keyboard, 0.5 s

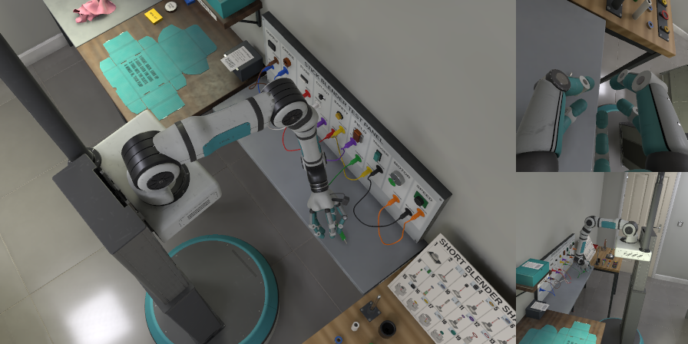R 123 1619 595, 19 66 -72, -97 23 -5, 44, tips 0 -30 146, 29 -10 147, 18 24 147, -18 24 147, -29 -9 146. Base. Camera 1692, -6 89 45, 100 7 0

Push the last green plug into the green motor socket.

> d43 f10 w16 i4 j1
